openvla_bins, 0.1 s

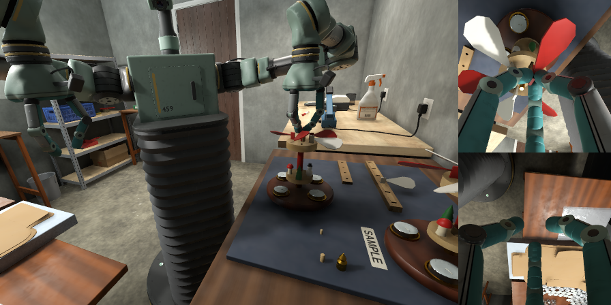R -336 -14 411, 6 94 35, -72 28 -63, 31, tips 0 -23 146, 20 12 147, -20 12 146. L 181 -64 518, 6 94 34, -76 26 -59, 2, tips 0 8 146, 9 -5 147, -7 -3 146. Base. Camera 352, -6 -94 -35

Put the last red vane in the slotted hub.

128 128 128 128 128 128 55 128 128 128 128 128 128 128 128 128 128 131 129 128 128 128 0 128 128 128 128 128 128 128 128 128 128 128 128
